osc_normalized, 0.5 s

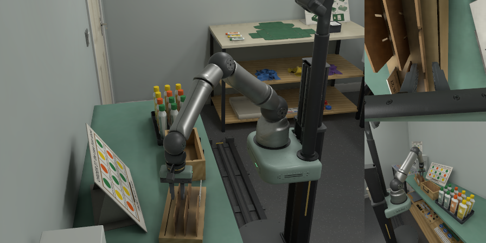R 504 354 94, 0 0 -100, 98 -21 0, 24. Base. Camera 582 1543 1032, -8 -88 -47, -99 11 -4

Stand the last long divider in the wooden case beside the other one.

[-0.003, 0.000, 0.037, 0.000, 0.000, 0.000, 1.00, 0.000, 0.000, 0.000]
